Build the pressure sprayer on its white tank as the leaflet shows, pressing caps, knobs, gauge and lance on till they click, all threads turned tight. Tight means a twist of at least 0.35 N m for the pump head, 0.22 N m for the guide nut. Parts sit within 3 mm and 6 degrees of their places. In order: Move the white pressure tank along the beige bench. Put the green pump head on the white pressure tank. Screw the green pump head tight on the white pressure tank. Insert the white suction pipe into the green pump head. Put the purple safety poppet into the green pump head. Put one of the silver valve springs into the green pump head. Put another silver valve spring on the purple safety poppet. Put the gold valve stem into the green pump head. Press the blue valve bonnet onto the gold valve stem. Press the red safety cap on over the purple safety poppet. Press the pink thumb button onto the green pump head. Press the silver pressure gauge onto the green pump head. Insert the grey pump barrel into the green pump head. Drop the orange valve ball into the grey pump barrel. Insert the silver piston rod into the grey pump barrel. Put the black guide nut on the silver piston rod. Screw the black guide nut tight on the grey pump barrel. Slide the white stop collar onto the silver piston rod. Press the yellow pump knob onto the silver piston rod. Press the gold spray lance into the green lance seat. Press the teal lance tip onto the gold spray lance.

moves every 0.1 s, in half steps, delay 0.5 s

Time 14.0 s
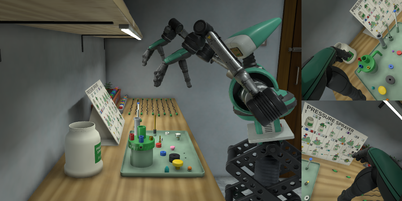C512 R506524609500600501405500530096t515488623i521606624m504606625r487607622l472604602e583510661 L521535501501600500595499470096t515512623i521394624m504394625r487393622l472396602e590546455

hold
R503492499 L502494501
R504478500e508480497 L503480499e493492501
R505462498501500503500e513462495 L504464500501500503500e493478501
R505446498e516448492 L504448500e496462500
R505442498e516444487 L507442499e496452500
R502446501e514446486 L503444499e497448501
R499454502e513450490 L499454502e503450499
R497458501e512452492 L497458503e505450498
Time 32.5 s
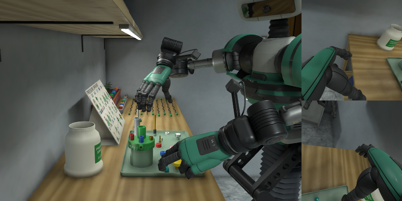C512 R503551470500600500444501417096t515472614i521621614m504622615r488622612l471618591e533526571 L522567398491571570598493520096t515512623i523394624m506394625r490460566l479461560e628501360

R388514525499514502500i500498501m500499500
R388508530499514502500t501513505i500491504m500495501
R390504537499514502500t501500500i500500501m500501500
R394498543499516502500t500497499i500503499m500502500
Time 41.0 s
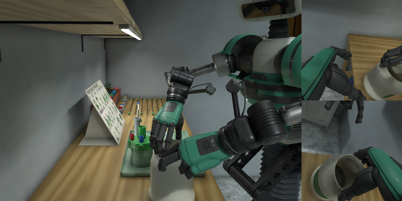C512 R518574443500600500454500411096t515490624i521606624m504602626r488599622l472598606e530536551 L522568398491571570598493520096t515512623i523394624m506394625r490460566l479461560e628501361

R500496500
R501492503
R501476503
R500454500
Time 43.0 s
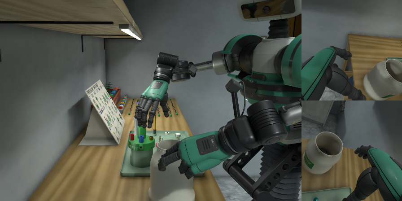C512 R506562471500600500454500411096t515475616i521618617m503619617r488619614l472616594e536531575 L522567398491571570598493520096t515512623i523394624m506394625r490460566l479461560e628501361

R470528578
R481530553
R489522526
hold
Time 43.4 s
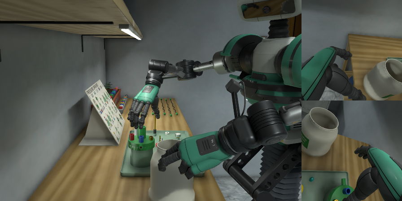C512 R498570493500600500454500411096t515475616i521618617m503619617r488619614l472616594e548530591 L522567398491571570598493520096t515512623i523394624m506394625r490460566l479461560e628501361

hold
hold
hold
R500504500 Li500502501
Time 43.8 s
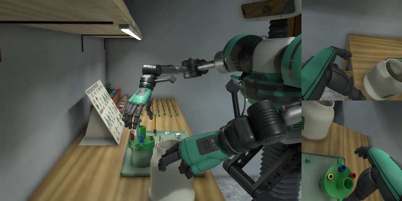C512 R492576507500600500454500411096t515475616i521618617m503619617r488619614l472616594e553529597 L522567398491571570598493520096t515512623i523394624m506394625r490460566l479461560e628501361

R499520497 Lt500494501i500509501m500506500
R499542497500502500500e499506497 Lt500489501i500514501m500512500
R501562498 Lt500488501i501512500m500512500
R500570500 Lt500487500i501510500m500512500
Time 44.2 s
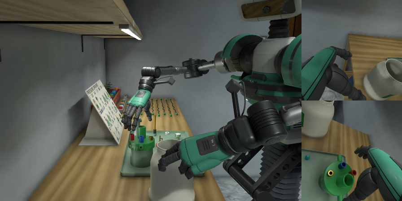C512 R492576507500600500454500411096t515475616i521618617m503619617r488619614l472616594e553529597 L522567398491571570598493520096t515512623i523394624m506394625r490460566l479461560e628501361

R501562498 Lt500488500i500511500m500512500
R500544500 Lt500487500i500511500m500512500
R500522500 Lt500488500i500511500m500512500
Lt500489500i500512500m500512500
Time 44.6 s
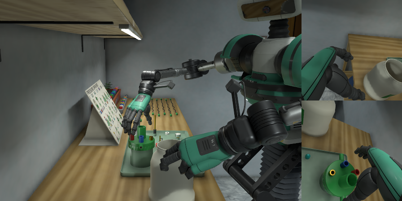C512 R492584507500600500453500412096t515475616i521618617m503619617r488619614l472616594e553531596 L522568398491571570598493520080t515502624i523408626m506405625r490460566l479461560e628501361

Lt500490500i500507500m500512500
Lt500491500i500506500m500505500
Lt500497500m500504500
Lt500497500
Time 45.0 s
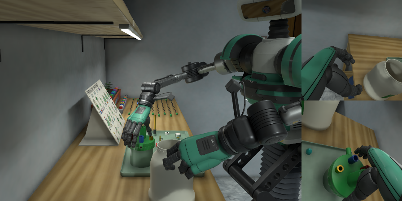C512 R492593507500600500453500412096t515475616i521618617m503619617r488619614l472616594e553534595 L522567398491571570598493520050t515486624i524422626m506420625r490460566l479461560e628501361

Rt500505503i500494504m501495504r500495504l500495504 Lt501483496i499510498m500510497r500499498l500500498
Rt500511507i500488507m501490507r500489507l500489508 Lt500495499i500503499m500503499r500499500l500500499
Rt500508505i500487507m500488507r500488507l500489508 Lt500503500i500498500m500498500l501500500
Rt501496497i500487505m500487504r500487504l500490506 Lr500500501l501500501
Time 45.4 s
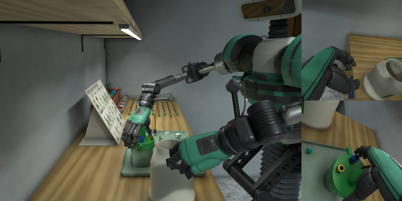C512 R492593506500600500453500412096t515475616i521618617m503619617r488619614l472616594e553534595 L522567398491571570598493520031t515476624i524430626m506430625r490460566l479461560e628501361

Ri500496501m500487501r500488501l500492505 Lt500505501
Rt500513504m500499500r500497500l500498501
Rt500544509i499490502m500498500
Rt501562504i499477504m500491501
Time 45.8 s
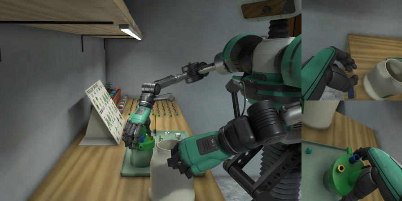C512 R492593506500600500453500412096t515482620i521610622m504612623r488612619l472608600e553534595 L522567398491571570598493520016t515467623i523436625m506436624r490459565l478461559e628501361

Rt502560499i499469505m500482501
Rt503557497i499467505m500479501r500491502
Rr500489502
hold
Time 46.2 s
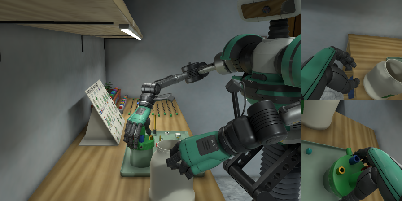C512 R492593506500600500453500412096t515487622i521606623m504605625r488602621l472599605e554534595 L522567398491571570598493520027t515474624i524432625m506432625r490459566l479461560e628501361

Rr501493501
R501498498i498468504r501495501
R499476497 L497496497502500501500
R501452492500500500500 L494492493
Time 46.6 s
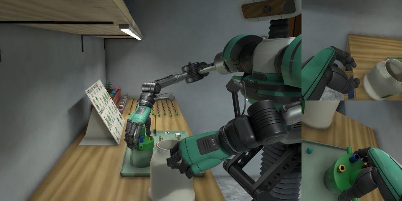C512 R492593507500600500453500412096t514490623i522607623m504606625r487602622l473598606e553534595 L522567398491571570598493520027t515474624i524432625m506432625r490459566l479461560e628501361

R510436465500494500500t502557497r501493501
R521436437500486500500
R529440419500482500500
R530442417500482500500t500557497i498467504r501494501e458496459
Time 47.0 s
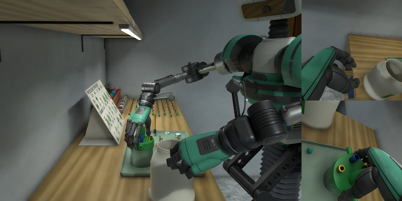C512 R492592506500600500453500412096t515490623i522606623m503606625r487602622l473598606e553534595 L522567398491570570598493520027t515474624i524432625m506432625r490459566l479461560e628501360

R532442416498484499500e456492454
R533440414497482501500m502480500r501496501
R533444414497482501500
R530448415500482500500t499557497r501494501
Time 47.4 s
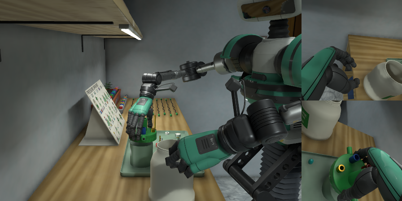C512 R495579496500600501460501408096t516490623i522606623m503606625r487601622l473598605e548533591 L522566397490570571598493520027t515474624i524432625m506432625r490459566l479461560e628501360

R533454414498484499500t499557498r501492501
R535458410498484499500
R537468409497482501500r502494501
R538476407499482502500e469490418
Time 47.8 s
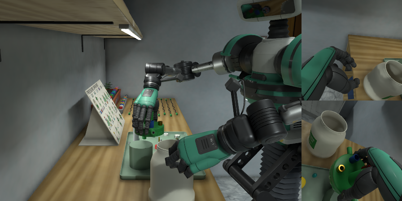C512 R502568479500600500472500404096t515490623i521606623m504605625r487602622l473598605e540532581 L522567397490570571598493520027t515474624i524432625m506432625r490459566l479461560e628501360

R537490405500482500500e474492416
R535502410500484500500e481496419
R526520437498488499500
R513530469 L500498500
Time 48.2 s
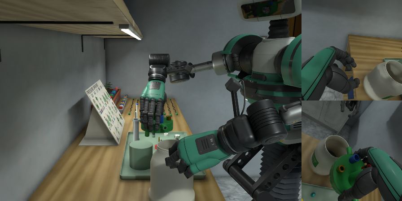C512 R509560461500600500483500401096t514489623i522606624m504605625r487601622l473598605e532531566 L522566397490570571598493520027t515474624i524432625m506432625r490459566l479461560e628501360

R503524493
Rt501556498m501479501r501493501
hold
hold
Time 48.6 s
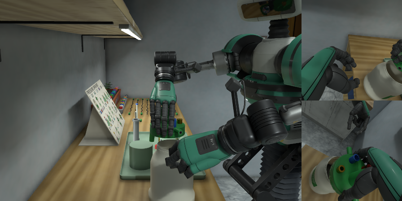C512 R516560444500600500494500400096t514489623i522606624m504605625r488602622l472599605e528530551 L522567397490570571598493520027t515474624i524432625m506432625r490459566l479461560e628501360

hold
hold
hold
R506502500504500500500
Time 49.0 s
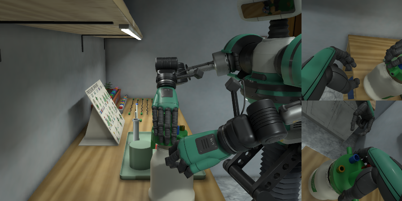C512 R517563443500600499495499400096t514489623i522606624m504605625r488601622l472599605e528532550 L522566397490570571598493520027t515474624i524432625m506432625r490459566l479461560e628501360

R513506499507500499500
R514514497505500498500
R510518497503500497500
R504518500503500499500
R502512501
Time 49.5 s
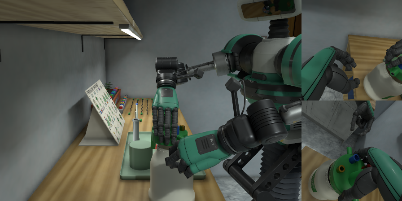C512 R517564443500600500495500400096t514489623i522606624m504605625r487601622l472599605e528532550 L522566397490570571598493520027t515474624i524432625m506432625r490459566l479461560e628501360

R499508502t501555499i497467504r501494501
hold
hold
R502498501
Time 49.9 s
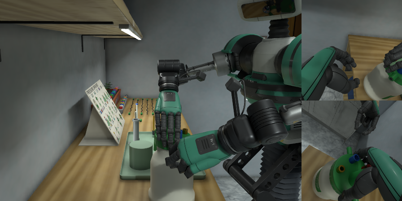C512 R519567443502600503495504400096t514489623i522606624m504605625r487601622l472599605e528533548 L522566397490570571598493520027t515474624i524432625m506432625r490459566l479461560e628501360

hold
R502502501500522500500t502560497i497464504m502477501r502493501
R502508501501560503500t502561496
R501512503503590503500i498463503m502476500
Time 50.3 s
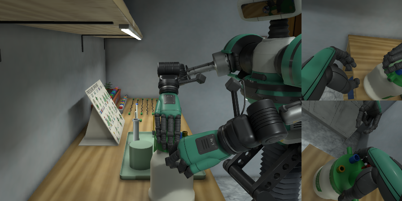C512 R519568443502600504495504400096t514489623i521606624m504605625r487601622l472600605e528533549 L522566397490570571598493520027t515474624i524432625m506432625r490459566l479461560e628501360

R501512503502602505500
R499516502505604504500
R497516501506606502500
R499518502506606502500
R498520504506606502500
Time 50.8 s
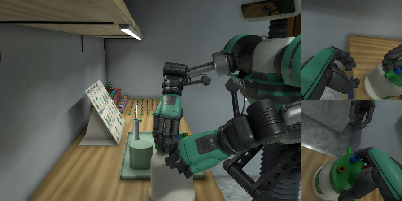C512 R519569443502600503469503405096t514490623i521606624m504605626r488601622l472600605e528533549 L522566397490570571598493520027t515474624i524432625m506432625r490459566l479461560e628501360

R500520504507604503500
R503520503507604503500t504568493i498466504m500482500r500495501
R503518503507604503500
R503518503506604502500r500493501
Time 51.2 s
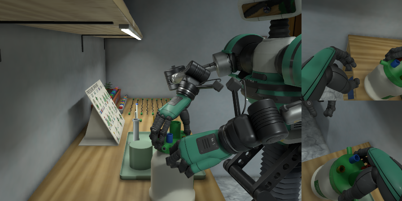C512 R519569443502600502410502457096t514489623i522605624m504605626r488601622l472600605e529535537 L522566397490570571598493520027t515474624i524432625m506432625r490459566l479461560e628501360

R500516504507584505500
R503514503505546504500
R503514503506514502500
hold
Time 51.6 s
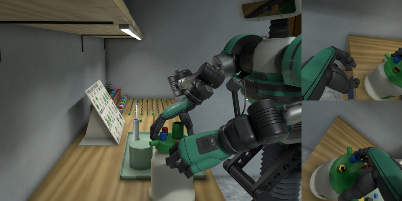C512 R519570442502600502402502519096t514491623i522607623m504606625r488602622l472600605e532537523 L522566397490570571598493520027t515474624i524432625m506432625r490459566l479461560e628501360

hold
R502508501507498505500t503551499i499473505m500485501r500493501e503488493
R503502499505498509500t500517503i499491503m500495501r500498500l500501500e502482490
R502502501t499500500i500501500m500501500r500501500
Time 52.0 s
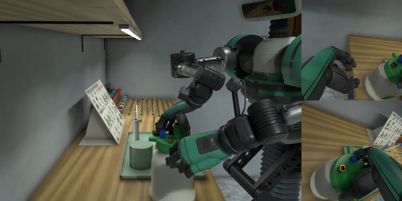C512 R519570443502600501421501561096t514491623i522607623m504607625r487603622l472600605e531518512 L522566397490570571598493520027t515474624i524432625m506432625r490459566l479461560e628501360

R501498503t500499500i500501499m500502499r500502500
R501478507i500501499m500502498r500503500l500502499e502474496
R503458508504492502500t500499500i500501499m500502498r500503500l500502499e498454506
R502462505502456501500t500496499i500505497m500505497r500507497l500505497e488448534
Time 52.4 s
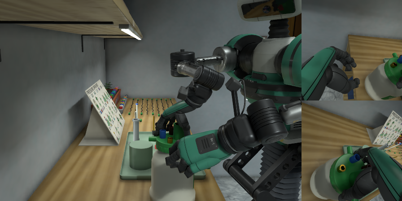C512 R519570443502600501421501561096t514491623i522607623m504607625r487602622l472600605e531517512 L522566397490570571598493520027t515474624i524432625m506432625r490459566l479461560e628501360

R503484503501416498500t500489494i499510493m500509494r501511494l501509493e479464563
R501496503500392496500t501490495i499508495m500506496e475470587
R498500504500388496500i499503498m500502499l500506496
R499498502500388496500i500498502l499504497
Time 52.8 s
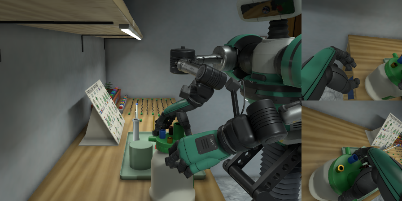C512 R519566444499600502420498560096t514488623i522610622m504610623r487606622l472602603e531511512 L521566397490570571598493520027t515474624i524432625m506432625r490459566l479461560e628501360

R500500500500388496500t500500499l499504497e491494602
R501500498500386496500l499504497
R500498500499388497500
R500500500497394497500e503514566
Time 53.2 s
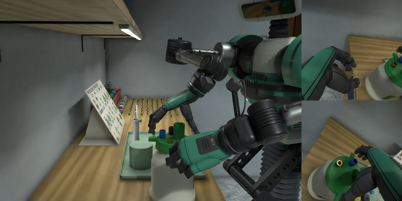C512 R519564444499600503400499507096t514478619i521619616m504617619r488616616l473608599e527506523 L522566397490570571598493520027t515474624i524432625m506432625r490459566l479461560e628501360

R499500502498402495500e504502543
R498498499498406495500
R498498499500406496500
R498500499500404496500
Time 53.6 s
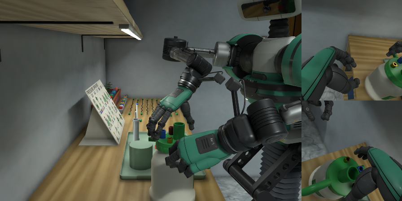C512 R519564444499600504431502427096t515478618i521616618m504616620r488617616l472613596e525505546 L522566397490570571598493520027t515474624i524432625m506432625r490459566l479461560e628501360

R498500499500400496500
R498500499498394495500
R498500499498390495500
R501504498499396497500e503518413
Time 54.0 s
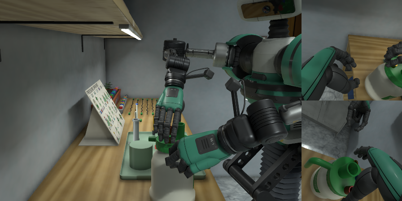C512 R519564444499600504492504400096t515478618i521616618m504616620r488617616l472614595e526508552 L522566397490570571598493520027t515474624i524432625m506432625r490459566l479461560e628501360

R503516499499434497500
R500530500500474500500
R498532504
R498524504
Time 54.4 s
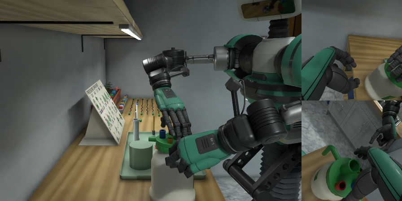C512 R519564444499600503552503415096t515478618i521616618m504616620r488617616l472614595e525516545 L522566397490570571598493520027t515474624i524432625m506432625r490459566l479461560e628501360

hold
R500504500
hold
hold
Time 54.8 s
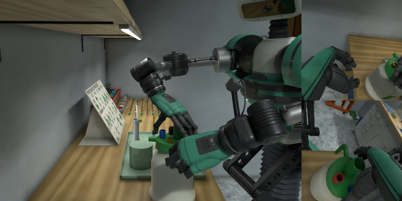C512 R519568444499600502581502441096t515478618i521616618m504616620r488617616l472614595e526520533 L522566397490570571598493520027t515474624i524432625m506432625r490459566l479461560e628501360

Ri500498501l500499501
Rt500506503i500493504m500494504r500494504l500494504
Rt500512506i500488507m500488506r500488506l500490508
Ri500488506m500487505r500488505l500490507
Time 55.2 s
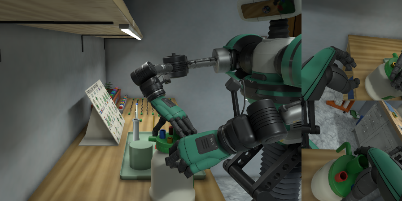C512 R519570444499600503581502441096t515478618i521616618m504616620r488617616l472614595e526521533 L522566397490570571598493520027t515474624i524432625m506432625r490459566l479461560e628501360

Rt501508503i500488503m500488502r500488502l500491506
Rt501502501i499500500m500502500r500496501l500497502
R500506500t501529505i499489503m500497500
R499512502t502555502i499477504m500489501
R502516501t503570495i499464504m500482501
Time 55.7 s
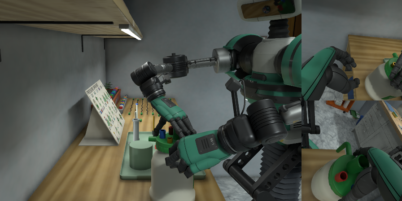C512 R519570444499600503580502441096t514484621i521607623m504608624r488608620l472606601e526521533 L522566397490570571598493520027t515474624i524432625m506432625r490459566l479461560e628501360

R503518499i499464504m501481501
Rt504567493m501482501
R505520498
hold
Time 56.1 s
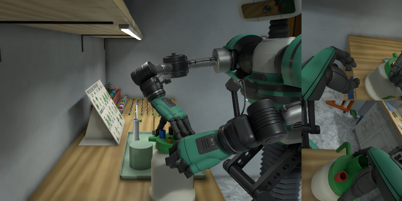C512 R519570445499600503580502441096t515487623i521606624m504605625r488602622l472601604e526521534 L522566397490570571598493520027t515474624i524432625m506432625r490459566l479461560e628501360

R505520498501526498500
R505520498500570500500
R504518500499602502500
R503518499499614502500
R503518497501614503500r500491501
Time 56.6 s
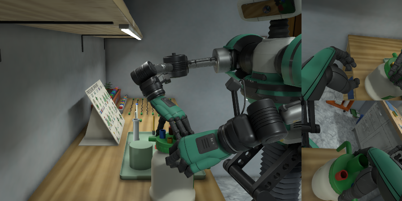C512 R518570445498600503580503440096t514489623i522606624m504605625r488603622l472601604e526521534 L522566397490570571598493520027t515474624i524432625m506432625r490459566l479461560e628501360

R503520497501614503500
R503520499500614504500
R501520498500614504500
R501520498500614504500
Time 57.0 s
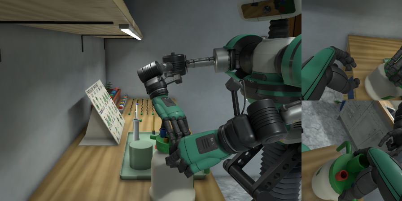C512 R519570445498600503542503409096t514490623i522606624m504606625r488603622l472601604e525519547 L522566397490570571598493520027t515474624i524432625m506432625r490459566l479461560e628501360

R500520500500616504500
R498520499500616504500
R497520501500616504500
R499520502501614507500
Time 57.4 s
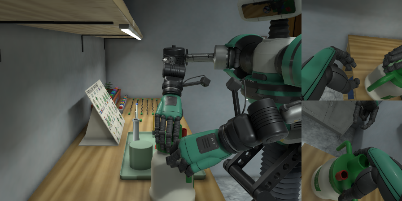C512 R519570445499600503475503403096t514490623i522606624m504606625r487601622l472601604e526513552 L522566397490570571598493520027t515474624i524432625m506432625r490459566l479461560e628501360

R498520504503614508500
R498520504503616508500r501494501
R500520504504616506500
R502518505506588507500
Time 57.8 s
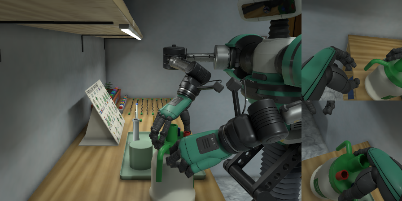C512 R519570444501600502409502459096t514490623i522606624m504606625r487601622l472601604e525515536 L522566397490570571598493520027t515474624i524432625m506432625r490459566l479461560e628501360

R502518505506544507500
hold
hold
hold
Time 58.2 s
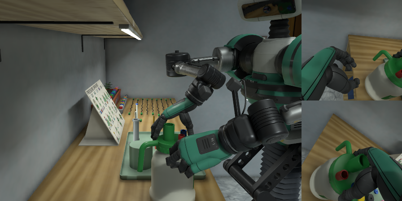C512 R519570444501600501407501537096t514489623i523606624m504606625r487601622l472601604e529521517 L522566397490570571598493520027t515474624i524432625m506432625r490459566l479461560e628501360

R501508503508500507500t502548501i498475505m500487501r500495501e504486491
R502502501t500514503i499493502m500496500r500499500e504478484
R500500500t500499500i500501500m500501500r500501500e505482489
R500496500t500499500i500501499m500502499r500502500l500501499e505490489
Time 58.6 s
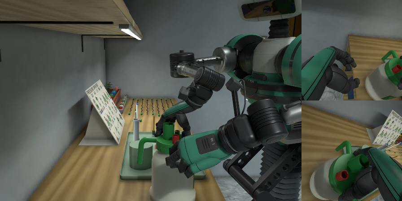C512 R519570444501600500421501562096t514489623i523606624m504606625r487601622l472601604e531518513 L522566397490570571598493520027t515474624i524432625m506432625r490459566l479461560e628501360

R501476503t500499500i500501499m500503499r500503500l500502499e502474494
R503458503503492503500i500502498m500503498r500503500l500503498e498454504
R503462503502456501500t500496498i500507496m500506497r500509497l500508495e489452528
R501484503501416498500t501490495i499511493m500509494r501513494l500511492e479462561
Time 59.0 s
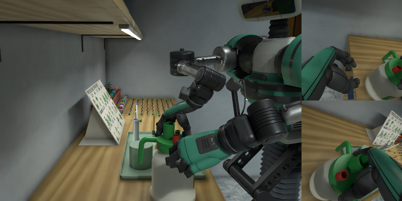C512 R519570444500600501421499562096t514488623i523607624m504606625r487600622l472601604e531516513 L522566397490570571598493520027t515474624i524432625m506432625r490459566l479461560e628501360

R499498502502392496500i499508495m500506496e476470585
R499498502502386496500t500496497i499503498r500506496l499507495
R501500503502386496500t500499499i499498502l499504497e484486602
R500500500502386496500i499498502l499503497
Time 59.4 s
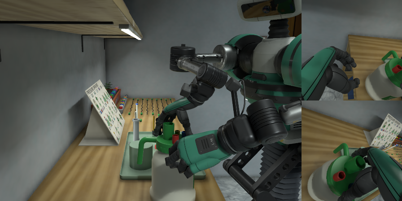C512 R519566445498600503420497560096t514486622i523608622m504609624r487604622l472602604e531511512 L522566397490570571598493520027t515474624i524432625m506432625r490459566l479461560e628501360

R500500500500386496500t501500499e497502598
R500500500500386494500l500501499
R499500502500394494500e504510571
R498500499500400496500e504504543
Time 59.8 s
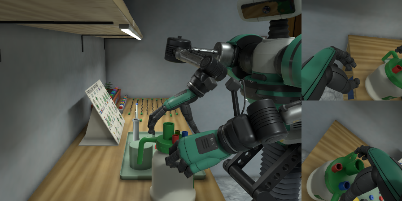C512 R519564445498600503400498498096t515477618i522618616m504616619r488616616l472611598e527504527 L522566397490570571598493520027t515474624i524432625m506432625r490459566l479461560e628501360

R498500499500406496500
R498498499500408496500
R498498499500406494500
R498500499500398494500
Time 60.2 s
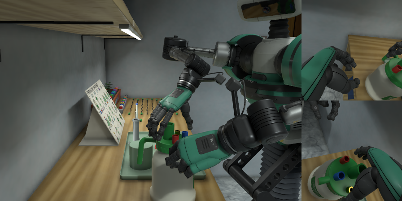C512 R520564445498600504432502427096t515478617i521616618m504616619r487617615l472614595e525504546 L522566397490570571598493520027t515474624i524432625m506432625r490459566l479461560e628501360

R498500499500390494500
R500502500500386496500
R501504498500396496500
R501518498501434498500
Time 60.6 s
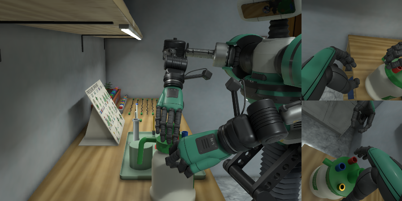C512 R519564445497600504501504400096t515478617i521616618m504616619r487617615l472614595e526510551 L522566397490570571598493520027t515474624i524432625m506432625r490459566l479461560e628501360

R500530500500474500500
R498532504
R500524504
R499512502502500501500
